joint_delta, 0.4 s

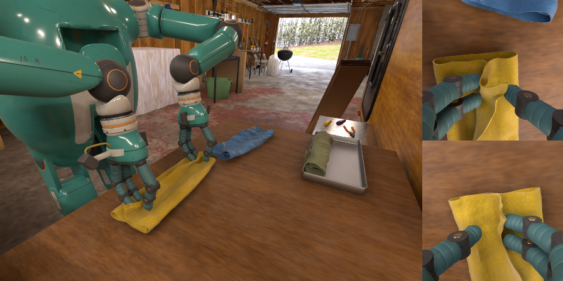R joints 76 56 -81 117 64 -74 -98, 420 -154 837, 20 0 -98, -98 1 -20, 22, tips 0 -20 146, 12 19 147, -12 19 147. L joints 84 43 -87 114 -116 75 93, 410 70 837, 22 0 -98, 98 -1 22, 22, tips 0 20 146, 12 -19 147, -12 -19 147. Torso joints 481. Base. Camera 725 -394 1138, -47 78 -41, 85 53 3

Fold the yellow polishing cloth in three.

R525490518445612478432509t500495500i500505500m500505500 L523499517447617501425509t500505500i500495500m500495500 B500500500
